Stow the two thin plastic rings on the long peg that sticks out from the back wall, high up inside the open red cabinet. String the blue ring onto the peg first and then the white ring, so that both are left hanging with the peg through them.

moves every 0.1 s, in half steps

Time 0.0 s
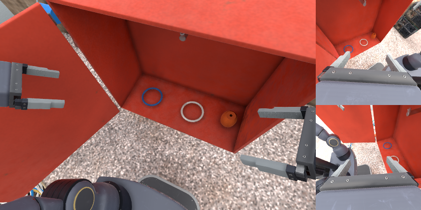C563 R536596277429562533552515584110e539553190 L422596312570567524545485412110e396556221

L501500498500500500460
L505510504499498502460
R499498497 L513526515498494504460
R499498497 L522552528499490508500
L532572541498486510460
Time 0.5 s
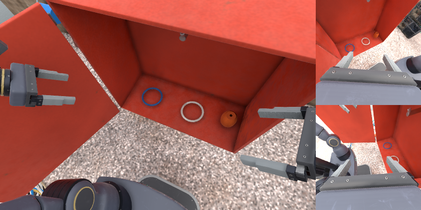C563 R536596277429562533552515584110e539553190 L426604317566570527550486414085e396555223

L538586548498484510460
L539588549498484510469
L539592549499484513500
L538590548499484511500
L538590548499484508500
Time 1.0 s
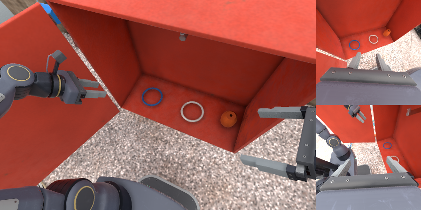C563 R536596277429562533552515584110e539553190 L436628330555576534562490423046e396553236

L536590547499484506500
L536592547499484506500
L537594545501484507500
L535592544502486505500
L535594544500486504500
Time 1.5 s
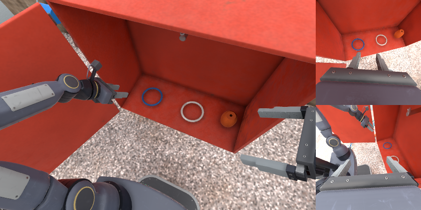C563 R536596277429562533552515584110e539553190 L446654342545579540573493432046e396554262

L535594544501486503500
L535592544503486503500
L531592543504488502500
L532592541504488502500
L529594542504488500500
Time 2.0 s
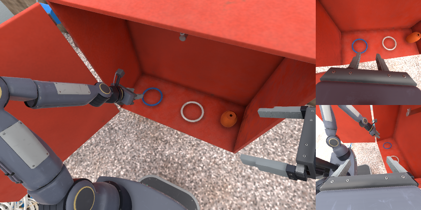C563 R536596277429562533552515584110e539553190 L456679354539580547580496441046e400567292

L534594542506488501500
L531596543506488501500e521590593
L532594541504490500500
L532594541505490498500
L532594541507490499500
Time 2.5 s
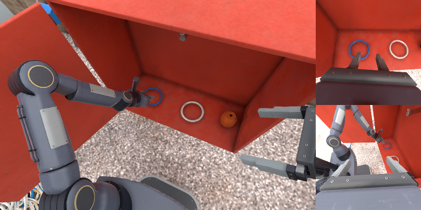C563 R536596277429562533552515584110e539553189 L465705365534577554586498449046e405591315

L532596541507490499500
L530594540507490499500
L527588537507490499500
L525578531505490498500e532590526
L521564527505492498500e532570517
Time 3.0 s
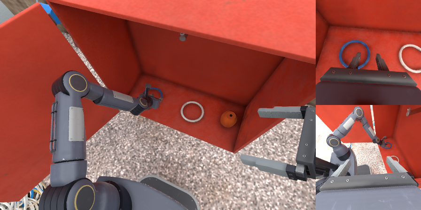C563 R536596277429562533552515584110e539553189 L472729375530574560590499456046e412618327

L515546520e522556510
L507528510503498499500e511534505
L501510503e504514502
Le500502500
hold
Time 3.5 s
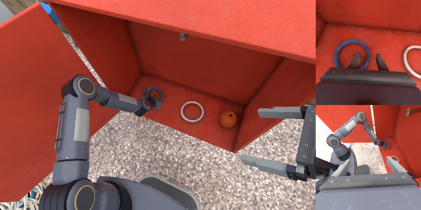C563 R536596277428562533552515584110e539553189 L474734377529573562591500457046e415626328

hold
hold
hold
hold
hold
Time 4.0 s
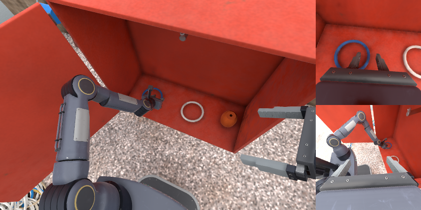C563 R536596277428562533552515584110e539554189 L474734377529573562590500457046e415626328

L502510505
L506524511
L508534512
L506534511500500500462
L503528508
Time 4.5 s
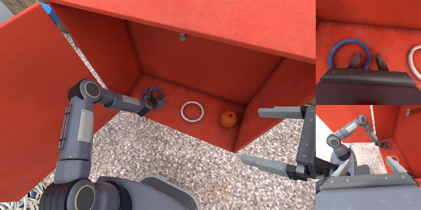C563 R536596277428562533552515584110e539554189 L475741380529573562590500457046e417632328

L500522504
hold
hold
hold
hold
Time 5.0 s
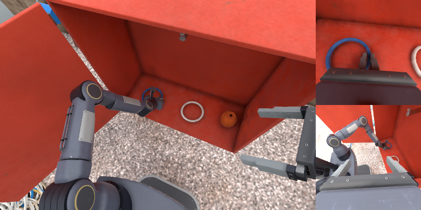C563 R536596277428562533552515584110e539554189 L475743381529573562590500457011e417635328

hold
hold
L501500498500500500497
hold
hold
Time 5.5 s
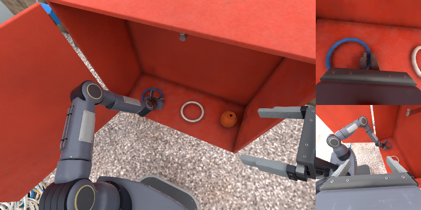C563 R536596277428562533552515584110e539554189 L476743381529573562591500457010e418635328

hold
hold
R494518508499504497460 L501478494503500499500
R489542519497508492460 L506454487505500498500
R483568532495512487460 L511424481508500497500
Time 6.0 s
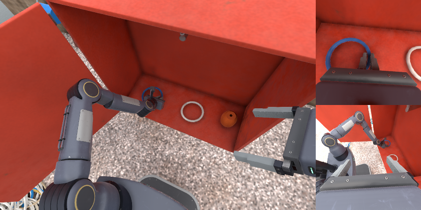C563 R535602280432565535556515582110e539554190 L476737379530571564591500457010e416632328

R481586542493516486500 L517406473511500494500
R480598548492520483500 L520396465516500494500e490436493
R482598549492520483460 L521396463519500493500e495438491
R485600548492520483462 L526394461519502491500
R487600549491520485500 L526396461519502491500
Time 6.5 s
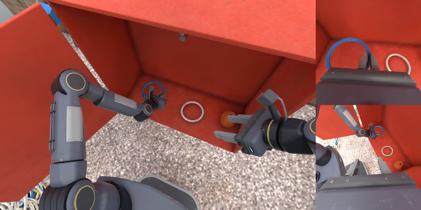C563 R530628293448576539570512570048e538552200 L482710370535559573590500457010e413616326

R487598547491520485500 L527398460519500491500
R488602550491522485500 L528396458520500489500
R493600549492522488500 L530398459520502489500
R494598548493520490500 L530400459522502490500
R495600550493520490500 L532396458522500490500e520456485
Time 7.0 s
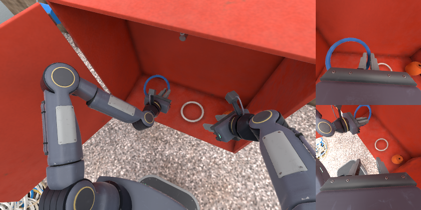C563 R528655307464584540583509555046e534554223 L490683359540541582590500456010e413603323

R495600550493522490500 L532396459523500488500e523456484
R495598550495522491500 L533394462525502489500
R493596549498520495500 L533396462525502489500
R490598550500520496500 L534394463525502487500
R492598551502520496500 L535392466526502486500
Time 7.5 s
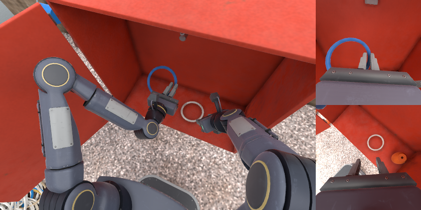C563 R526682320477588543592506538046e532565248 L499655349544517588589500455010e419592318

R488594551503518499500 L534392469525500487500
R484596554504518500500 L536388470528500486500
R482594553507516499500 L536390475528502486500
R478594554509516500500 L536390479528502486500
R473590554513516501500 L536392488528502486500
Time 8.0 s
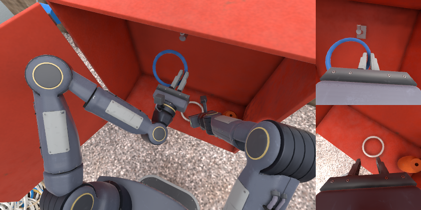C563 R521708335485586549597503524046e543588266 L508626342546490588589500454010e424583313

R468586556517514501500 L534396493526502486500
R465582559519514502500 L527414499523502488500e510478483
R460580559522514501500 L518436499517502492500
R461572552522512501500 L508468501509502495500
R463560543520510500500 L501490498
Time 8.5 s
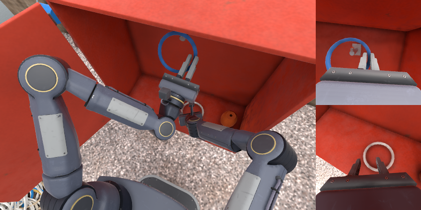C563 R512730349491576564599501513046e558627273 L514609343546473585588500452010e426578309

R469546534515508500500
R478532525511504501500
R490516513507502499500
R497504503
R498498499502500501500 L501498498
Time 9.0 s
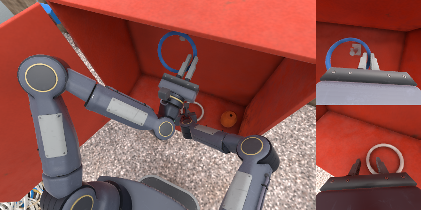C563 R508736353493572569599500510046e556641274 L513609343546473585588500452010e425578309

hold
hold
hold
hold
hold
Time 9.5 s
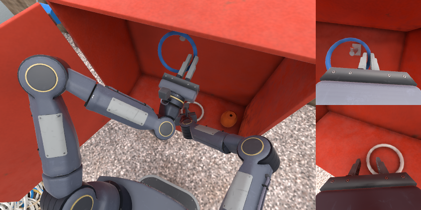C563 R507736353493572569599500510046e556642274 L514609343546473585588500452010e426578309

hold
hold
R498506505 L505498513505500498500
R496516514 L509496533509500495500
R495524515 L516496551511498494500
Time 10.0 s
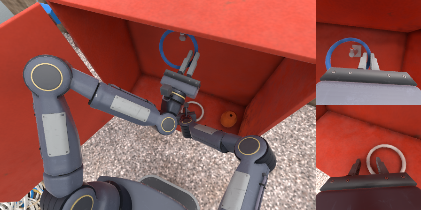C563 R507738355493572569599500510046e554643275 L515609348545469584588500453010e426580310

R496526514500500500462 L521496560517498492500
R499522508 L526498564518500490500
R499518502 L526500564518500490500
R500508500 L526502563517500492500
L528510563519498493500
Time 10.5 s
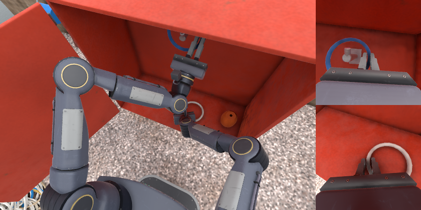C563 R507743357493572569599500510012e552648275 L522609366541452578589500454010e433591317

R499498497 L527516561517498492500
L526522554515500491500
L519526540511500494500
R500498500500500500497 L513530525508500497500
L505528513505500498500
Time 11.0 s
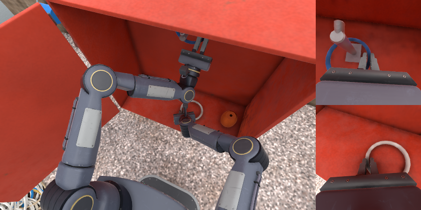C563 R507743357493572569599500510010e552648275 L528616378537442572589500454010e442606322

L502520505
L500512500
hold
hold
hold
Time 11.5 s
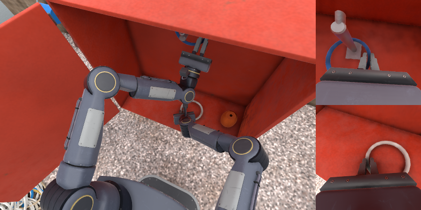C563 R507743357493572569599500510010e552648275 L528619378537441572589500454010e443608322

hold
hold
L499498497500500500536
hold
hold
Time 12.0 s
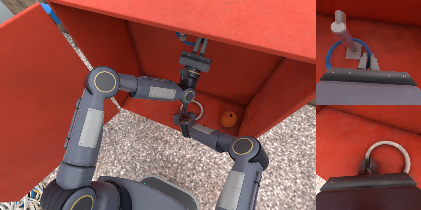C563 R507743357493572569599500510010e552648275 L528619378537441572589500454011e443608322

hold
hold
hold
hold
hold
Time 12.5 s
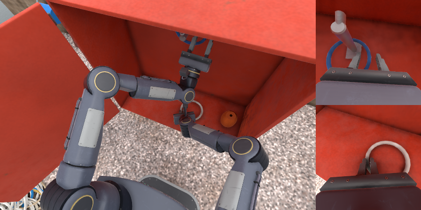C563 R507743357493572569599500510010e552648275 L528619378537441572589500454046e443608322

hold
hold
hold
hold
R497488497503502499500 L497498492
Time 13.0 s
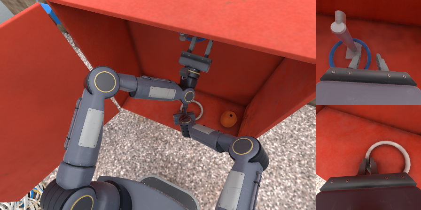C563 R506743357493572569599500510010e552648275 L528619378537441572589500454046e443608322

R495466496504504500500 L493500481497500501500e497488497
R490438493509506500500 L481500469495500502500
R483410490515508500500 L471502458491502505500
R478396486517512501500e514456498 L455504455486502507500
R476388485520512500500 L436500451480504511500
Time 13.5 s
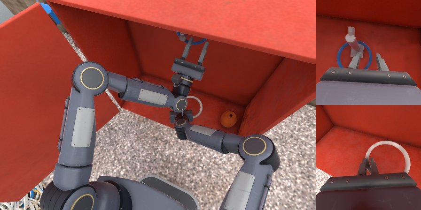C563 R503722355498563577600500502010e556640274 L520620369541450577588500453046e437602321

R474388486522512499500 L420498459475506515500
R474392486522512499500 L409498472473508516500
R474390486524512500500 L401496486470508517500
R472388485525510498500 L397494495469506519500e398412425
R474388486526510496500 L399494500470504517500e409414410
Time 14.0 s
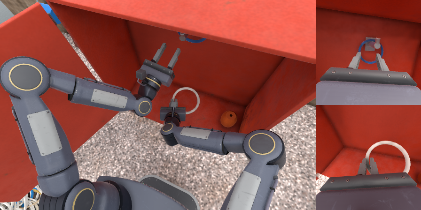C563 R495692351508545589600499492010e556630274 L494619365551479583585501448046e410581310

R474386486528512497500 L396496506470502517500e419420397
R475388488528512497500 L397498508472500518500e434430393
R476386489528512495500 L395498509472498518500
R478386490528512495500 L396500507470496517500
R478384490531510494500 L395502509471494515500
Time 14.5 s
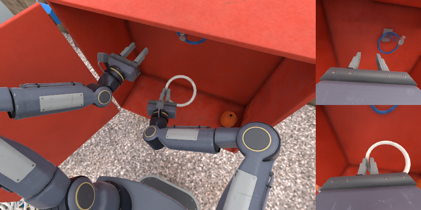C563 R489662348519521596598499481010e549619277 L466619367551510585586500449046e393562281

R483398494527510495500 L407502506476492513500
R488424497520508496500 L431502502482490510500
R494442499517506497500 L450502499487492505500
R494446499515504496500 L454502499489492504500
R494440499517504497500 L454504499489492506500
